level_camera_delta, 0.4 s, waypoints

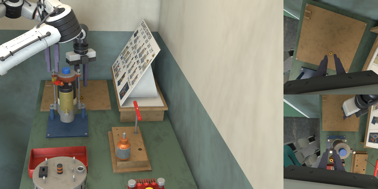R -312 597 1297, 0 100 0, 100 0 3, 19. L -234 770 1508, 0 100 0, 83 0 56, 26. Base. Camera 846, 3 47 88, 100 -7 0

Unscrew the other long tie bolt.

R500500499500608500500 L500500500500500500500 B500500500
